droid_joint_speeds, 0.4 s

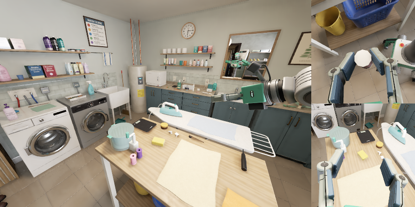R joints 149 99 66 141 -102 -61 -136, 421 -399 1377, 88 24 -41, 19 -97 -16, 65. L joints 122 57 4 142 -40 18 105, 294 240 998, 30 -64 -71, -91 -42 0, 27. Torso joints 482. Base. Head -20 22. Camera 129 -32 1522, 87 -31 -38, -34 -94 0

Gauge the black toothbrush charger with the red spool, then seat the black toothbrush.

[-0.21, 0.33, -0.12, -0.16, -0.06, -0.13, -0.09, 0.44, 0.00, 0.00, 0.00, 0.00, 0.00, 0.00, 0.00, 1.00, 0.000, 0.000, 0.000, 0.000, 0.00, 0.00]
